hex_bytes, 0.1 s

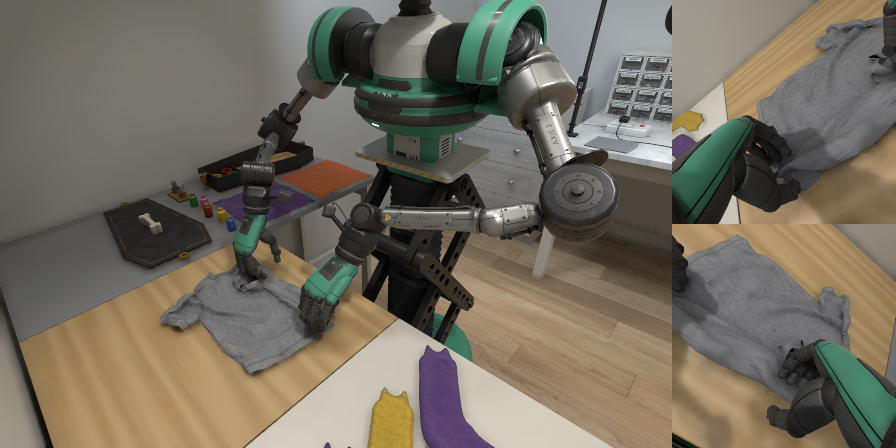R -185 537 749, 30 94 18, -64 34 -69, 36, tips 15 22 124, 21 73 125, 4 72 125, -12 73 121, -27 75 109. L -55 546 590, -5 100 6, 78 0 62, 32, tips 15 -24 124, 21 -71 126, 4 -71 126, -12 -71 121, -27 -73 110. Base. Camera 1330, -2 50 87, 100 5 0

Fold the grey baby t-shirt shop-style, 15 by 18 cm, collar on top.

8008008008008008009FB800800800800800800800800800800800800800800800800800800800800800AA6800800800800800800800800800800800800800800800800800800
